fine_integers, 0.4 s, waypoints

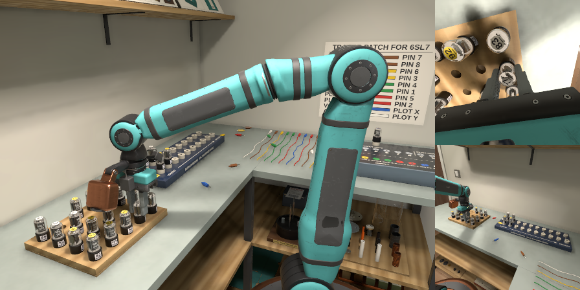R 536 -1 62, 0 0 -100, -95 30 0, 28. Base. Camera 227 745 514, 11 -94 -33, -99 -11 -2
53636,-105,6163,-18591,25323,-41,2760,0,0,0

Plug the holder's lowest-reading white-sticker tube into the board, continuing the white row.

53754,-952,14187,-18425,25438,-45,112,5,5,-2
